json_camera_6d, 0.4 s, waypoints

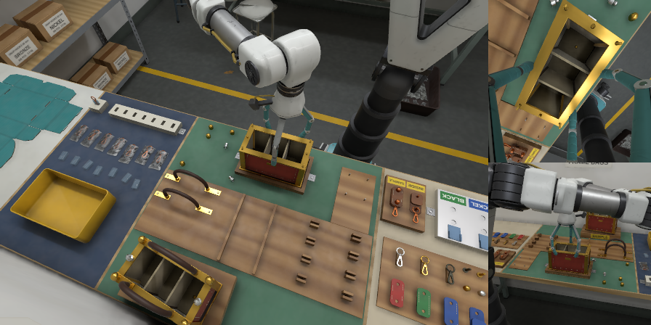R 108 -60 763, 3 52 85, 35 -80 48, 114, tips 0 -74 199, 46 35 200, -46 34 200. Base. Camera 740, -4 -52 -86
{"arm": {"position": [0.108, -0.060, 0.763], "rotation": [-0.937, -0.283, 0.204, 0.348, -0.804, 0.482], "gripper": 0.114, "thumb": [0.000, -0.074, 0.199], "index": [0.046, 0.035, 0.200], "middle": [-0.046, 0.034, 0.200]}, "base": [0.000, 0.000, 0.000]}

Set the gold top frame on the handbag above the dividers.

{"arm": {"position": [0.108, -0.060, 0.763], "rotation": [-0.937, -0.284, 0.205, 0.349, -0.805, 0.480], "gripper": 0.140, "thumb": [0.000, -0.078, 0.199], "index": [0.066, 0.040, 0.199], "middle": [-0.067, 0.040, 0.199]}, "base": [0.000, 0.000, 0.000]}
